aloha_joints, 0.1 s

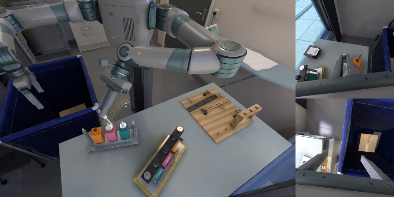R joints 84 57 -92 109 -96 85 -84, 565 -341 229, 0 0 -100, -70 -71 0, 128. L joints 90 43 -96 134 44 -71 76, 601 100 337, 63 -28 -73, -40 -91 0, 13. Torso joints 859. Base. Camera 865 381 789, -64 -20 -74, -30 95 1
[1.577, 0.751, -1.673, 2.332, 0.770, -1.242, 1.320, 0.10, 1.461, 1.000, -1.598, 1.897, -1.669, 1.476, -1.458, 1.00, 0.859, 0.000, 0.000, 0.000]

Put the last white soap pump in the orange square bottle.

[1.445, 0.652, -1.690, 2.315, 0.464, -1.192, 1.365, 0.07, 1.460, 1.000, -1.600, 1.896, -1.670, 1.475, -1.458, 1.00, 0.860, 0.000, 0.000, 0.000]
